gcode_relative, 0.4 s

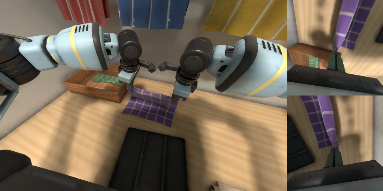R 542 -53 127, 20 5 -98, 97 -13 19, 2. L 575 159 129, 20 14 -97, -97 13 -18, 2. Base. Head 12 45. Camera 215 17 446, 69 15 -71, 21 -98 0

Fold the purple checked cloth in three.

T1 G91 G1 X-30.9 Y3.9 Z-15.6 A-0.6 B-3.9 C0.1 S0.0
T2 G91 G1 X-31.0 Y3.8 Z-15.0 A-0.8 B-4.0 C0.1 S0.0
